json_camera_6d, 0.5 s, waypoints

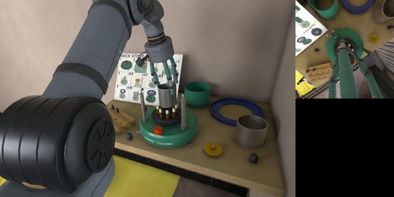R 90 -52 745, 28 76 58, 91 -3 -41, 72. Base. Camera 523, -11 -88 -46
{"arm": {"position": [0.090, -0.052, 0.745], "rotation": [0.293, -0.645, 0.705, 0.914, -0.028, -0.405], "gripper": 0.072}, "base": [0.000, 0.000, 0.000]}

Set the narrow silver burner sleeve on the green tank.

{"arm": {"position": [0.093, -0.034, 0.756], "rotation": [0.293, -0.645, 0.706, 0.914, -0.028, -0.405], "gripper": 0.065}, "base": [0.000, 0.000, 0.000]}
